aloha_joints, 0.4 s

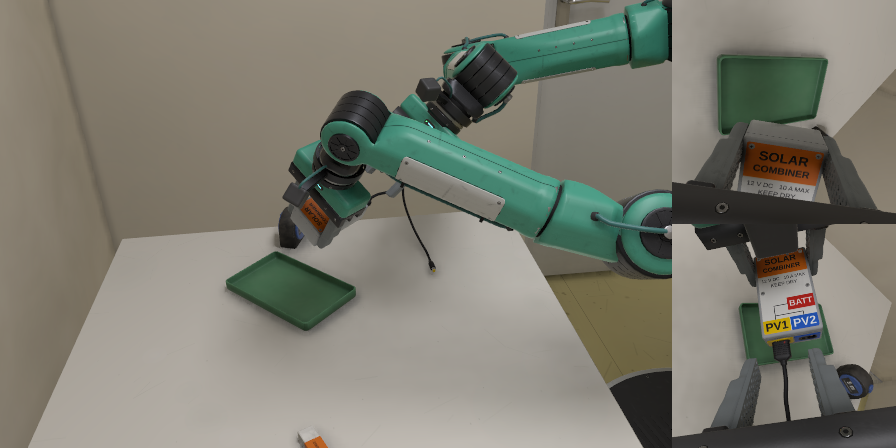R joints 78 23 -71 101 -145 92 23, 708 -60 1018, 73 -4 -68, 46 -71 53, 41. L joints 73 -1 -37 47 -126 84 64, 830 -22 982, 26 -46 -85, 46 -71 53, 60. Torso joints 580. Camera 930 827 1459, -14 -86 -49, -98 20 -6
[1.279, -0.014, -0.641, 0.826, -2.200, 1.458, 1.111, 0.54, 1.353, 0.404, -1.236, 1.764, -2.526, 1.610, 0.408, 0.37, 0.580]

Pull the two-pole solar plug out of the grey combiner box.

[1.278, -0.013, -0.640, 0.830, -2.199, 1.460, 1.114, 0.45, 1.318, 0.408, -1.261, 1.701, -2.562, 1.519, 0.380, 0.33, 0.580]
